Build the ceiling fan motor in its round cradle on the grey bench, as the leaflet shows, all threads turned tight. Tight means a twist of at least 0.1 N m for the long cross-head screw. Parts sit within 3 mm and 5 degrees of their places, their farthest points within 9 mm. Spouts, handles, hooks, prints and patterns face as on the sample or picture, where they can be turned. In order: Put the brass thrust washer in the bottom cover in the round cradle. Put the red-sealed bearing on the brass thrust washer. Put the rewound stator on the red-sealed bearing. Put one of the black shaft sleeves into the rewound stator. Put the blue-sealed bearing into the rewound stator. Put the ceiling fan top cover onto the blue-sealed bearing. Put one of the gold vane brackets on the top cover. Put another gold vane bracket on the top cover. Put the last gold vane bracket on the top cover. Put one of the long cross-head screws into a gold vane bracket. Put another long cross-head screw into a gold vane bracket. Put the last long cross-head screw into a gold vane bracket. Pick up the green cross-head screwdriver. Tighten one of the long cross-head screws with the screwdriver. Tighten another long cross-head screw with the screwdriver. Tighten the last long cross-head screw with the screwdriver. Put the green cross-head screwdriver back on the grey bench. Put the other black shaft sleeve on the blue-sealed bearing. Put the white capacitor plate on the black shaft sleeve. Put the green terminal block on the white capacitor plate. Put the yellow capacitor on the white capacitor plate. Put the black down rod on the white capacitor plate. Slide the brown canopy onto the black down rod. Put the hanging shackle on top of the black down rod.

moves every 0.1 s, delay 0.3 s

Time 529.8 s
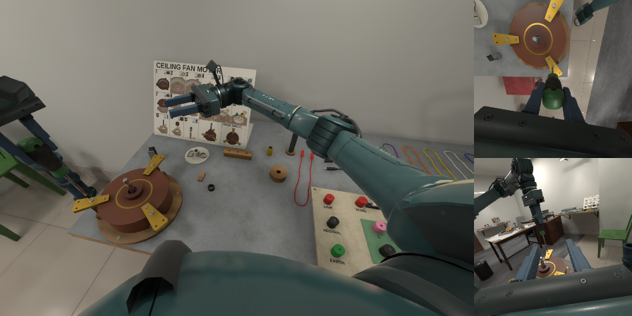C545 R453566357410499456456500590049e552564325 L401566312500600500469500405032e378510241 E482546

L500500499500447500500
L500499500500466500500
L500500500
hold
hold
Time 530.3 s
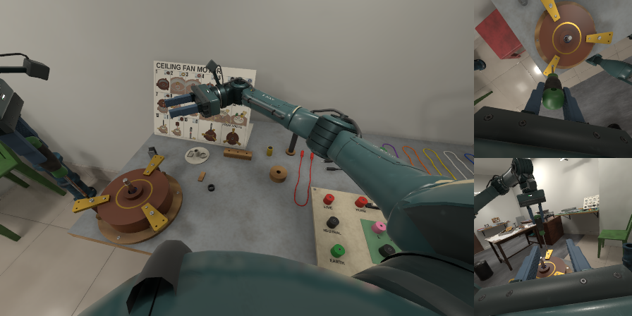C545 R453566357410499456456500590049e552564325 L401566312500600499563499422032e380506241 E482546

L500503500
L500506501
L500507501
L500506500500504500500
L500504499500523500500
L500502500501545500500
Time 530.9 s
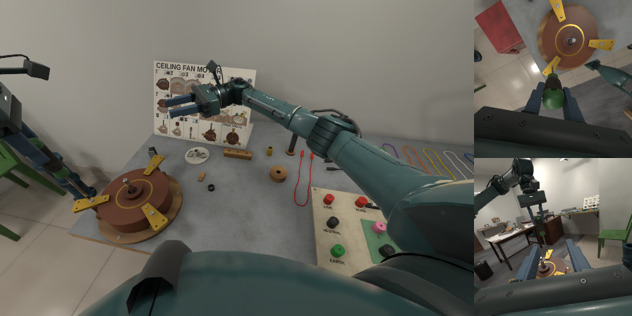C545 R453566357410499456456500590049e552564325 L401567312500600499564499423032e379507241 E482546

L499503500500556500500e496507498
L499503500500559500500
L499502500500559500500
L499502500500559500500
L499502500500559500500e497506499
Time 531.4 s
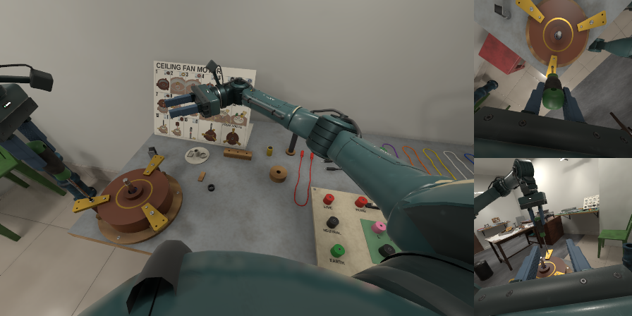C545 R453566357410499456456500590049e552564325 L401569312500600499517499401032e378509241 E482546

L499502500500559500500
L499502500500559500500
L499502501500559500500
L499502501500559500500e498505500
L499502501500559500500
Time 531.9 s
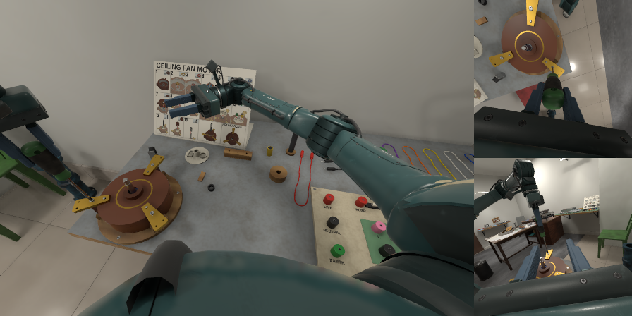C545 R453566357410499456456500590049e552564325 L401569312500600499422499437032e377513241 E482546

L499502501500559500500
L499502501500559500500
L500502501500559500500e499504500
L500502501500559500500
L500502501500559500500
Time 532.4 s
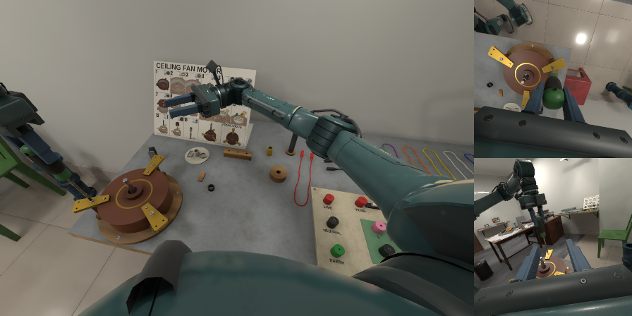C545 R453566357410499456456500590049e552564325 L401569312500600499407500537032e376516242 E482546

L500502501500559500500
L500502500500559500500e498504499
L500502500500559500500
L500502501500559500500
L500502501500559500500e499504500
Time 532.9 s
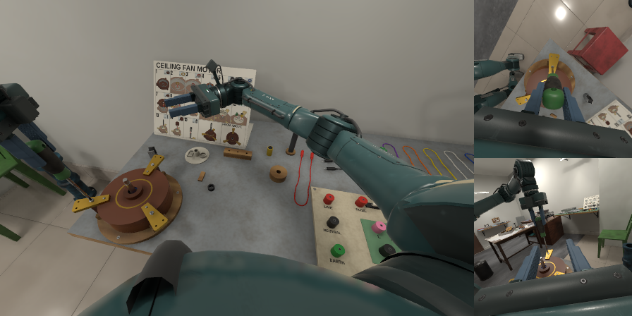C545 R453565357410499456456500590049e552564325 L401569312500600499497501600032e375519243 E482546

L500502500500559500500
L501502500500559500500
L500502500500559500500
L500501500500555500500e499503499
L500501500501535500500
